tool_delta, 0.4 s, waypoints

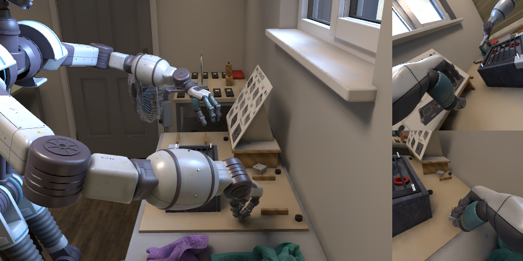R 120 676 1011, -20 94 28, 80 -1 60, 0, tips 21 48 153, 34 67 155, 9 67 154. L 43 555 1541, 31 88 -35, -57 47 67, 58, tips 22 -18 153, 34 -97 155, 9 -97 155. Base. Camera 1588, -1 37 93, 100 3 0

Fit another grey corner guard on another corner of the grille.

R522545473484465468501t501509498i499495498m500497498 L501501500500500500499t500500500i500500500 B500500500
